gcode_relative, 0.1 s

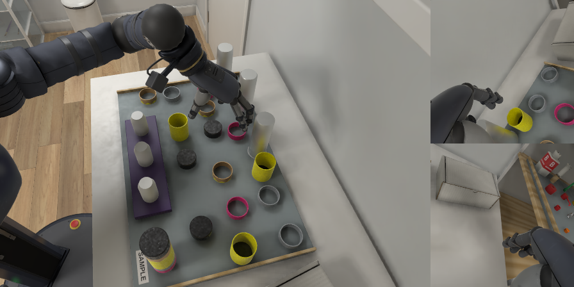R 465 -197 253, 0 0 -100, 100 0 0, 96, tips 15 -12 123, 21 106 124, 4 106 125, -13 107 122, -28 104 102. L 536 294 288, 0 0 -100, -100 0 0, 96, tips 15 12 123, 23 -106 124, 6 -106 125, -10 -40 68, -22 -38 64. Base. Camera 604 -95 772, -11 56 -83, 98 22 2

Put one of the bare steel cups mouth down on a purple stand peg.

T2 G91 G1 X0.4 Y0.4 Z0.4
T2 M100 (thumb) 0.0 -2.9 0.5
T2 M100 (index) 0.0 5.0 0.5
T2 M100 (middle) 0.5 3.5 0.0
